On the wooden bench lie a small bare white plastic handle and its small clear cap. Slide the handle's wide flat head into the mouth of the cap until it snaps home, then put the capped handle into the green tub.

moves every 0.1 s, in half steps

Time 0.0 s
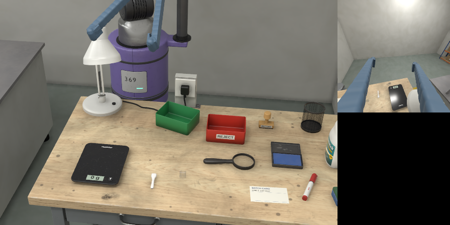C534 R460675603462545419410503544190e466573776

R500498500500500500489
R508496492504498498500
R517494479509492496460
R527508466515488494460
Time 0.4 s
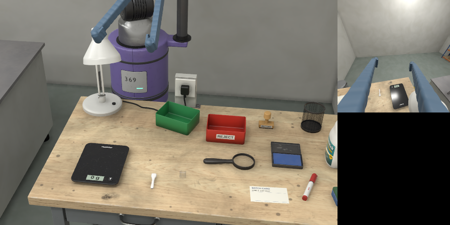C534 R462675599466549420409502540150e466573776

R531530460520484491463
R535546456522480490460
R531556460519480489460
R528564466517482490500
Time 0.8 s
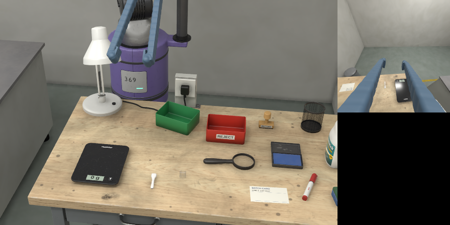C534 R469687591480564426404504529086e467574767

R526572469516482493486
R524576470516482493500
R519578474514486492500
R518576477516488493500
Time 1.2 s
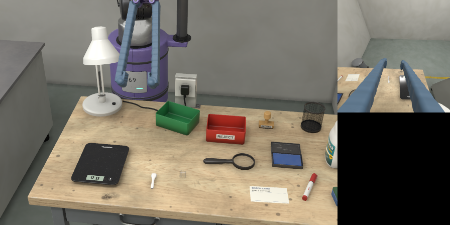C534 R474704584492574433402506519072e468577753

R518572481519488494500
R514568483520488496500
R514568483523490497500
R515574485529492496500
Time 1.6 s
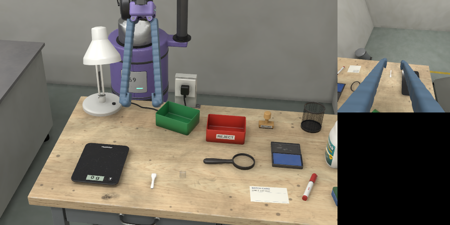C534 R477720580499584446401507513072e468582737

R516584482535492495500
R516586482538492496500
R515578485534494498500
R513570490530496498500
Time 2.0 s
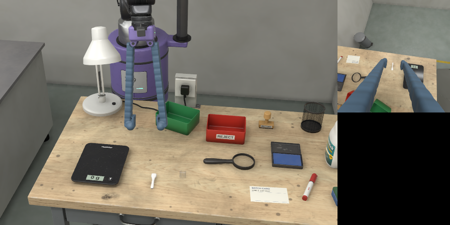C534 R480738576503596471401506510072e469596711

R510566493530496498500
R509568491527498501500
R510568489525500502500
R509566491524500500500
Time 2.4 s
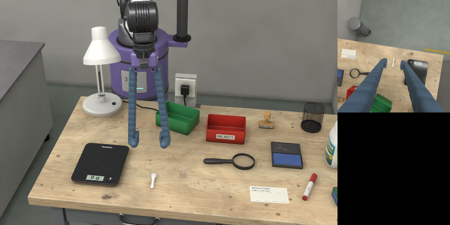C534 R483753574503600493401503510072e470614689

R508568492522500501500
R507572490521500502500
R510568493516500502500
R507566495512500501500
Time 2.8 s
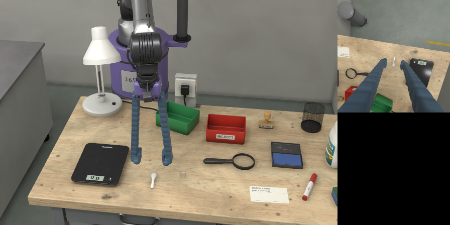C534 R484769572501600508401501510072e473636671

R504556494507500501500
R503530497
hold
hold
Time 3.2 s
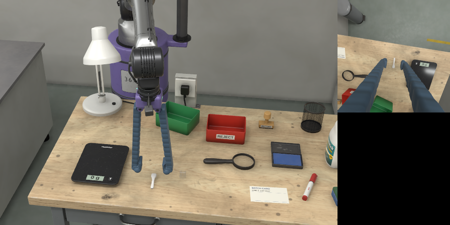C534 R485775571501599511401500510072e474645665

hold
hold
hold
R499492503
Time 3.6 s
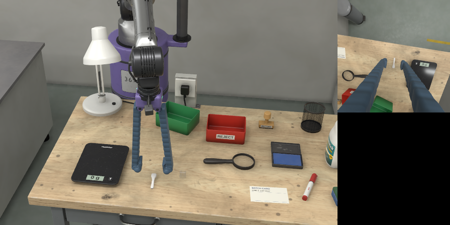C534 R485775571501599510401500510072e473644666

hold
R501494502
hold
R501496502
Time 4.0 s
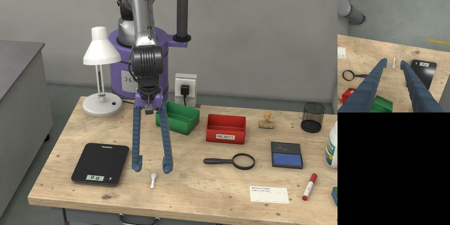C534 R485774571501599510401500510072e473643666

R499496503500500500460
R499512503
R498536501500500500461
R498558501
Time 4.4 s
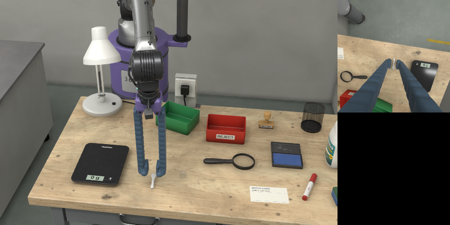C534 R484780571501599511401500510026e473645665

R498566501
R499558503
R498542501
R499526503
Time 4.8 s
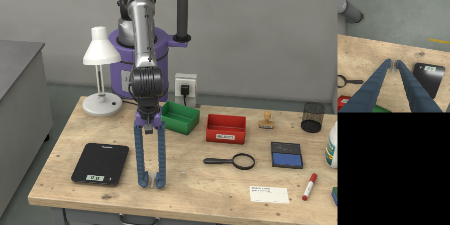C534 R484792571501599511400500510026e473650662

R501522502
R501512502
R501508502500500500474
hold
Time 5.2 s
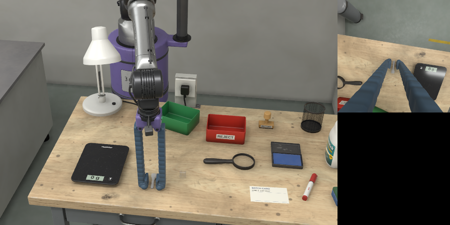C534 R484793571501599510400500510018e474650662

hold
hold
hold
hold
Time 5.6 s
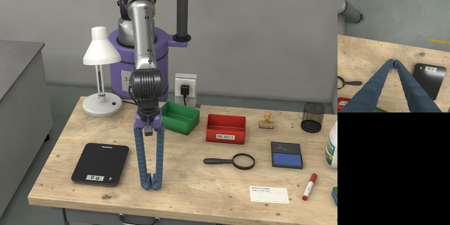C534 R484793571501599510401500510003e473650662

R505504502
R513486499497500499500
R524464494492500501500
R544446487484502503500
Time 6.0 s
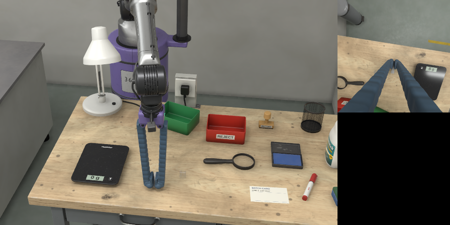C534 R487789570500600506401500511003e475647664

R565448480477504503500
R579468476479506503500
R581486475486506502500
R565506484493504499500
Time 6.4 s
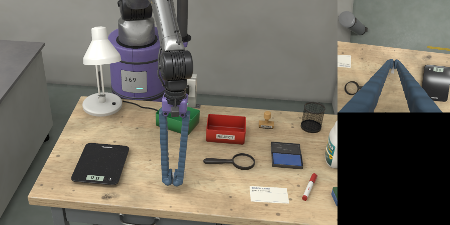C534 R503784565497600494401498515003e485638671

R548518494497504499500
R523512503
R508500503499500498500
hold
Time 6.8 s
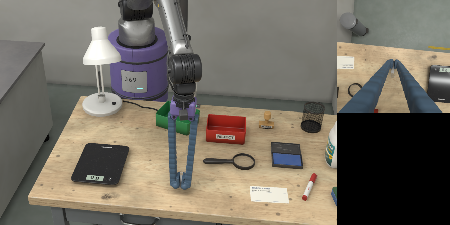C534 R508787564498600493401499516003e488641670

hold
R502498514500498500500
R503498527500496500500
R506496532
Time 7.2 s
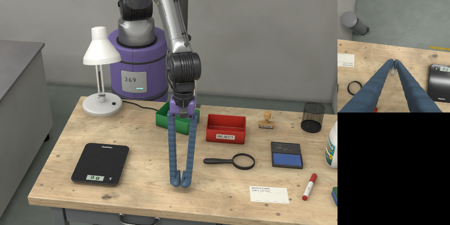C534 R508787568498600493401499514003e488638672

R504498529500498500500
R500500511500498500500
R499502492
R499510487500500500500
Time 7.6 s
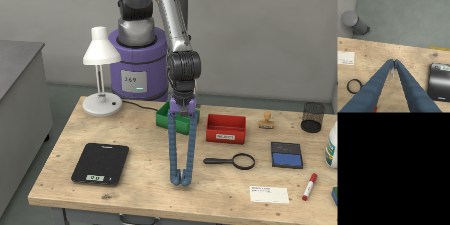C534 R509788569499600493401499513003e488636673

R500516489498500501500
R500508496
hold
hold
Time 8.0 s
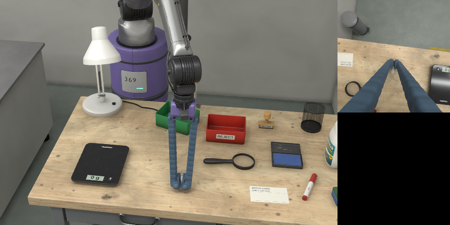C534 R509790568498600492401499513003e489638672

R499496503
hold
hold
R500498509500502500500
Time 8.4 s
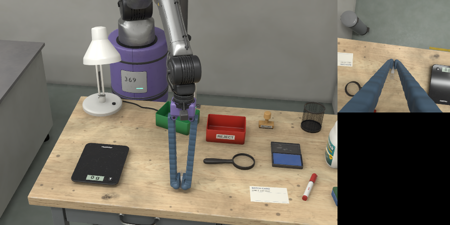C534 R508790568498600492401499513003e488638672

R498500514
R499498518
R501494517
R503492516
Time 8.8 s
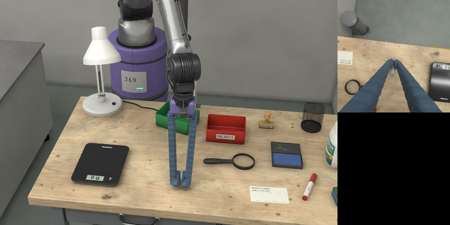C534 R508790571498600491401499514003e488635674

R504492518
R502492519
R501494517
R503500516508500499500
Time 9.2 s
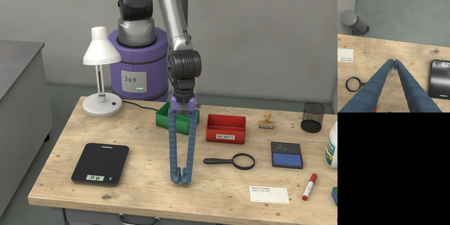C534 R509790575498600492401499514003e489632676

R504508518514500498500
R502510519513500499500
R503504521506500499500
R503496521
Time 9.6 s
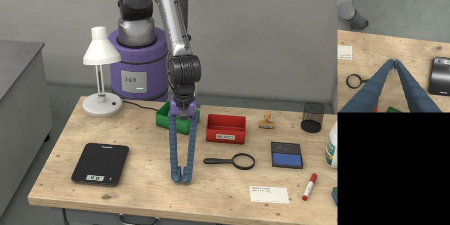C534 R509792578499600499401499514003e489636673

R503496516
hold
hold
hold
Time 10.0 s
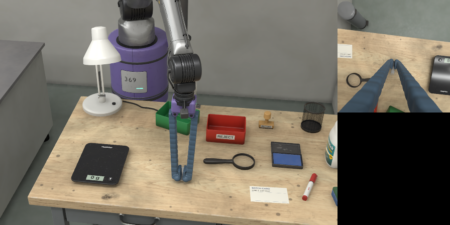C534 R510792580499600499401499514003e489635674

R498488505487502501500
R500480509475504502500
R500470515466506506500
R500472515464506507500
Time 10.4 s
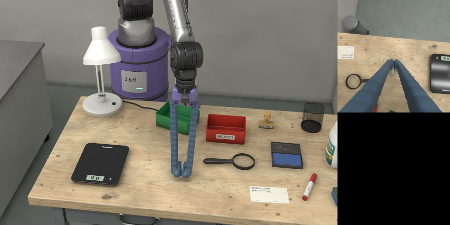C534 R509788581496598480402500517003e490622685

R500478515468504507500
R499480513475504507500
R502484510478504505500
R501486508482504504500
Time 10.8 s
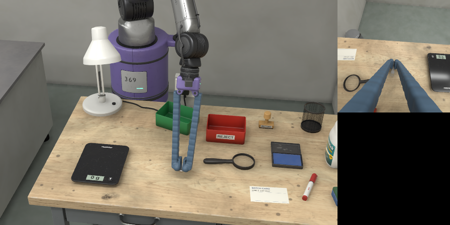C534 R510785584492592461402499520003e493611697

R500488511484502503500
R500490509486502504500
R500490509486502504500
R500492509486502504500
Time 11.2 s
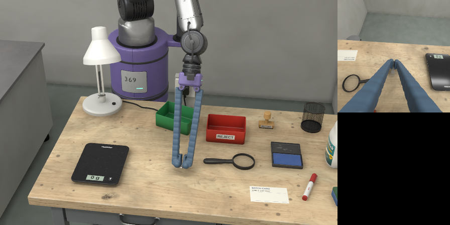C534 R510783586489587451402500521003e495608701

R500492511488504503500
R500490511488504503500
R501490508486502504500
R502490510485502505500
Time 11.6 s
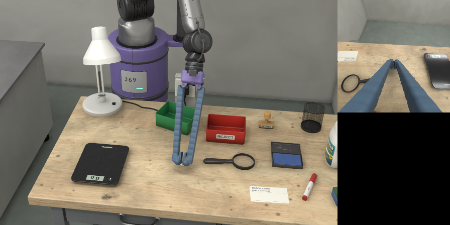C534 R510782587486581443403499522003e499607704

R499490513481504506500
R500490515476504506500
R503488516472504506500
R504490520468504507500
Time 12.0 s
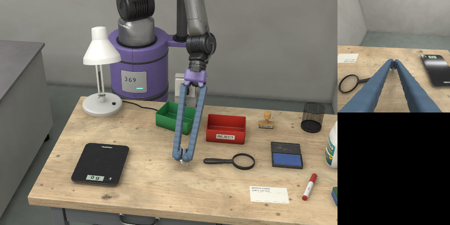C534 R510780591482569430403500525003e506608706

R507492525466504508500
R509494525463506510500
R505496526464506512500
R504498524465504511500
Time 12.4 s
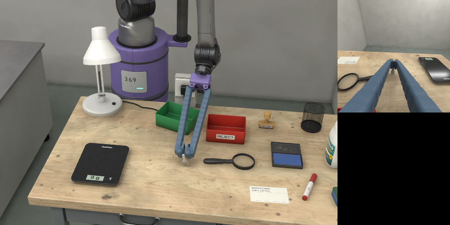C534 R512779596477548415404500527003e523620702

R503498523469502509500
R503504516479502507500
R500512511
R497514508
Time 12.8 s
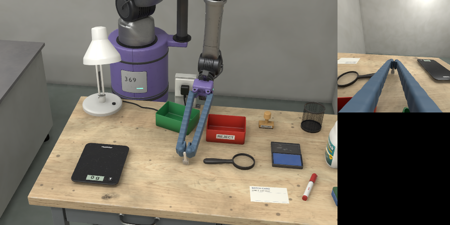C534 R513780599474536410404500527003e536634699

R497516508
hold
R497516503
hold
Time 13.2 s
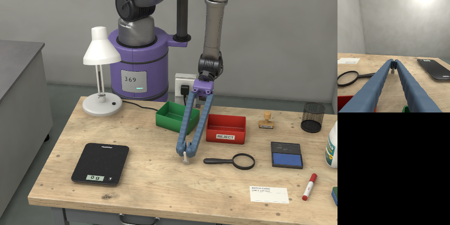C534 R513780599474535410404500528003e537635698

hold
R496508500
R495500498
R493490494
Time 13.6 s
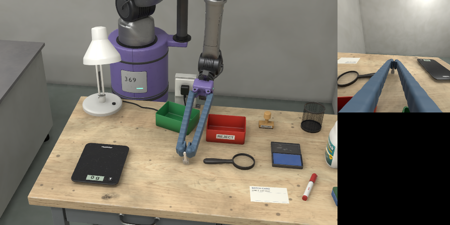C534 R513780599474537411404500528003e536633699

R493484494
R497486497
hold
hold
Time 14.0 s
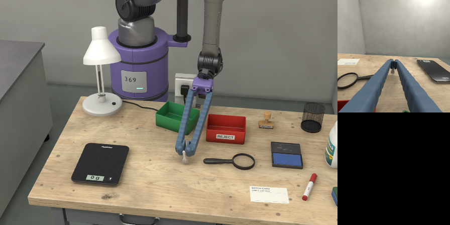C534 R513778598474537411404500528003e534631699

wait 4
R501498502
hold
hold
hold
R498488501508506503500
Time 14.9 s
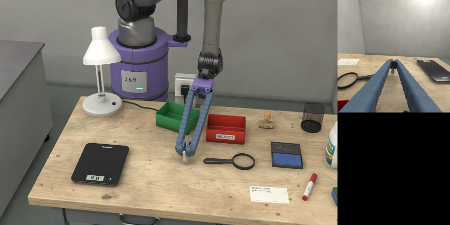C534 R513779598474537411404499528003e535631699

R496480506517514508500
R496472515526520508500
R498472521531522506500
R500474524535520500500
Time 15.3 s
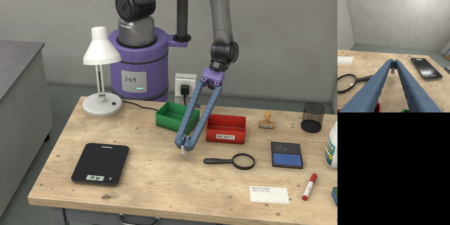C534 R512774601459551424409487540003e531620709

R498476529535516495500
R497478537536514493500
R495480544535514491500
R493484549536512486500
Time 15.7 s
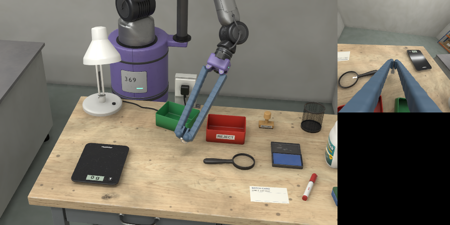C534 R511770609455570445413481546003e521607716

R491486559535510480500
R490486566535508476500
R490488577535506471500
R488490586534504468500
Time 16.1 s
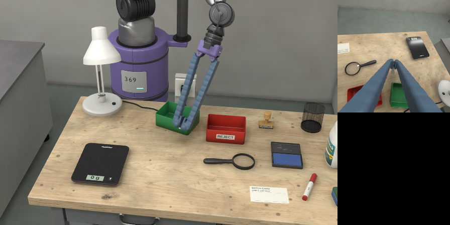C534 R510767624468588466412487546003e505596723

R487492593528504466500
R486498602521502464500
R483502606517500464500
R482504607511500467500
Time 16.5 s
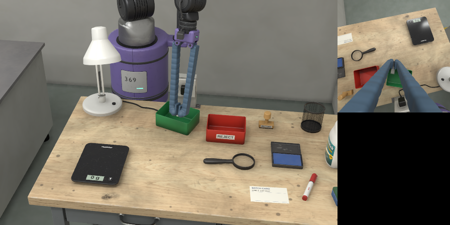C534 R507767645494597477411505546003e487585735

R484506601507502471500
R487508589504502479500
R489506568502500486500
R494506540
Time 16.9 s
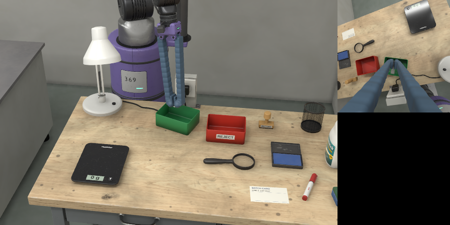C534 R505768661509597477413519546003e476579747

R498504516504500498500
hold
hold
R500512500511500504500
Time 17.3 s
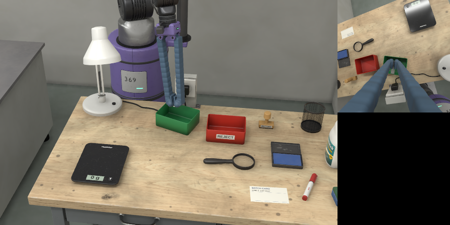C534 R505769662509598480413517547003e475579747

R501532497524500509500
R501554493531500510500
R498566496529500511500
R498562501516500506500
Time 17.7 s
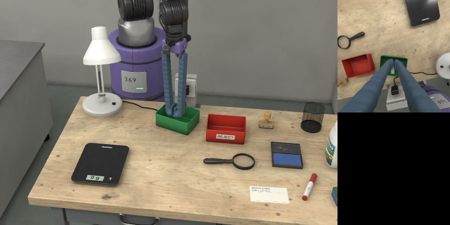C534 R505781661501600501413500549003e482588727

R501554502
R499540503497500499500
R501528502
R501514502
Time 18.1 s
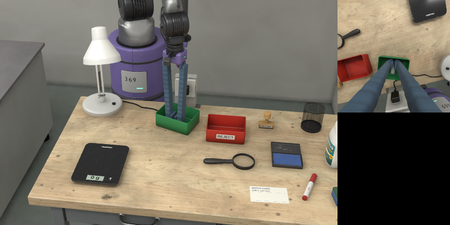C534 R505790662501600501413500549003e485594718

R499502503
hold
hold
R500498500500500500514
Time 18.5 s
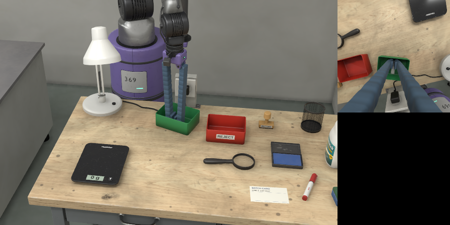C534 R505790662501600501413500549003e485594718

hold
hold
hold
R500494500
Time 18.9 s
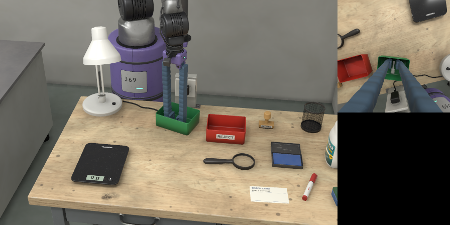C534 R505790662501600501413500549020e485594718

R501472502
R501442502
R500414504497500499500
R499398507492500497514
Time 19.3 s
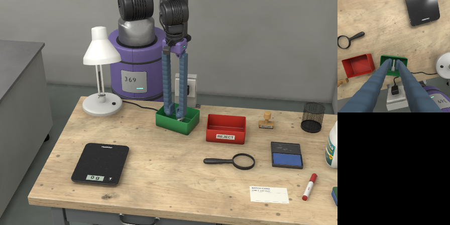C534 R505777662502600499413502549020e482589726

R497404508482500495500
R496414511474500492540
R497426512474500492536
R496434515482500493500
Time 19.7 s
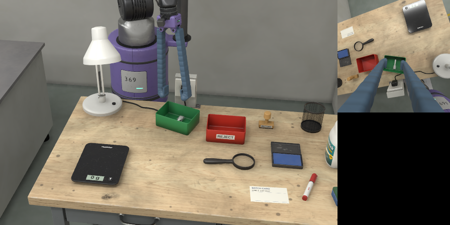C534 R504759664507598481413516547070e474578752

R497454512489500496500
R500478504
hold
hold
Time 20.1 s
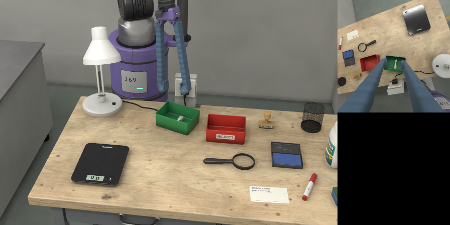C534 R504755665509597478413518547070e471575761

hold
hold
hold
hold
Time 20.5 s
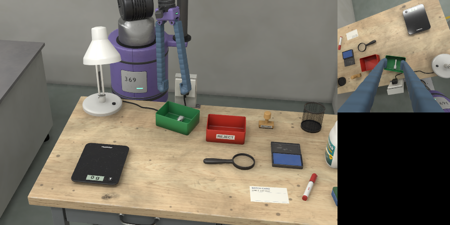C534 R504755665508597479413518547070e471576761

hold
hold
hold
hold
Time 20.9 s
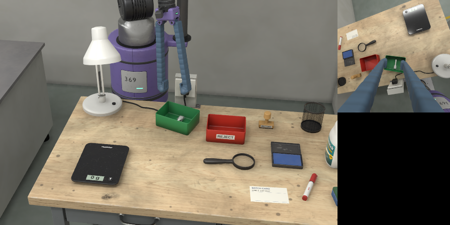C534 R504755665508597479413518547070e471576761

hold
hold
hold
hold
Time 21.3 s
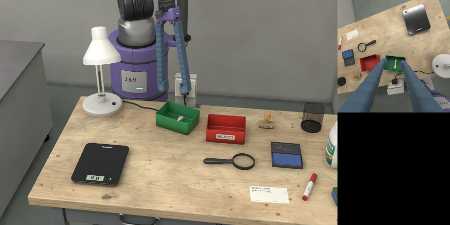C534 R504755665508597479413518547070e471576761

done
